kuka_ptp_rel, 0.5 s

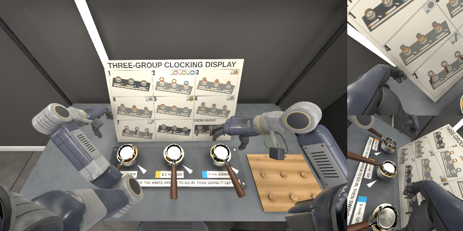R joints 84 52 -81 121 80 -85 -33, 353 -200 166, -1 0 -100, 45 89 0, 80, tips 15 -1 125, 24 94 125, 7 94 125, -10 40 66, -22 39 59. L joints -20 24 55 111 7 -99 -45, 453 299 121, 0 0 -100, -98 17 0, 81, tips 15 1 124, 24 -94 125, 6 -95 125, -10 -40 66, -22 -39 59. Torso joints 663. Base. Head 0 53. Camera 107 -1 658, 60 0 -80, 0 -100 0

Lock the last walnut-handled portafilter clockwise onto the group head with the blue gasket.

R: PTP_REL {A1 -0.06, A2 0.01, A3 0.02, A4 -0.15, A5 -0.01, A6 0.04, A7 -0.11}
L: PTP_REL {A1 1.05, A2 2.56, A3 -1.43, A4 1.47, A5 -2.81, A6 -2.52, A7 1.48}
L: GRIP(80.6)
